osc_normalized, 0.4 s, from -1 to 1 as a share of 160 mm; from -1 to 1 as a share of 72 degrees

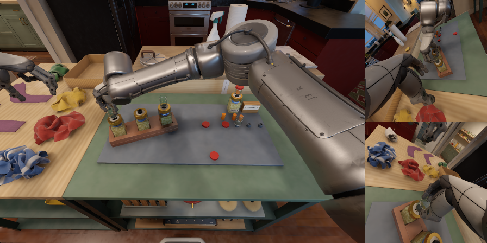R 597 295 190, 1 3 -100, 54 84 3, 30, tips 15 27 134, 26 73 135, 6 74 135, -11 46 60. L 545 481 305, 0 0 -100, -54 84 0, 67, tips 12 -9 134, 25 -93 136, 7 -93 135, -11 -43 71. Base. Head 0 46. Camera 136 4 600, 69 0 -72, 0 -100 0

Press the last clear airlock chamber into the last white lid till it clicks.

[-0.002, -0.005, 0.074, 0.000, 0.000, 0.000, 0.13, -0.007, -0.041, -0.001, 0.000, 0.055, 0.000, 0.000, 0.048, -0.002, 0.000, -0.006, 0.047, 0.000, 0.000, 0.000, 0.000, 0.000, 0.000, -0.31, 0.000, 0.000, 0.000, 0.000, 0.000, 0.000, 0.000, 0.000, 0.000, 0.000, 0.000, 0.000, 0.000, 0.000, 0.000, 0.000, 0.000]
